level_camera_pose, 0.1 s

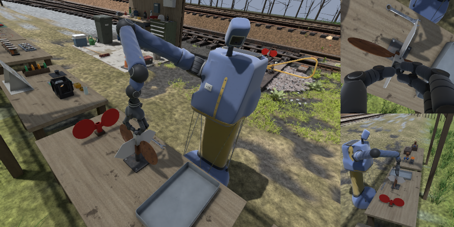R -159 687 801, 0 100 0, 94 0 -35, 6, tips 0 -16 158, 15 15 161, -15 10 160. Base. Camera 945, 4 56 83, 100 -6 0
R460672450500600500594500465006t500500500i500500500m500500500 B500500500

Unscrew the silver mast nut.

R460672450500600500600500507000t500505497i500494497m500496497
